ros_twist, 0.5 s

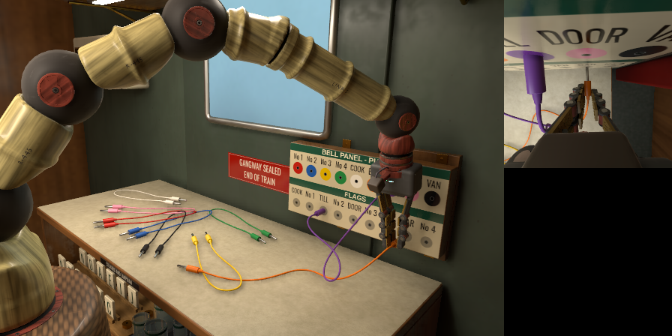R 793 -134 121, 18 6 -98, 35 -94 0, 14. Base. Camera 156 -710 486, 43 87 -25, 90 -44 1

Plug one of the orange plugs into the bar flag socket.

twist: {linear: {x: 0.011, y: 0.003, z: 0.001}, angular: {x: 0.00, y: 0.00, z: 0.00}}
gripper: {position: 0.000}
cmd_vel: {linear: {x: 0.000, y: 0.000}, angular: {z: 0.000}}
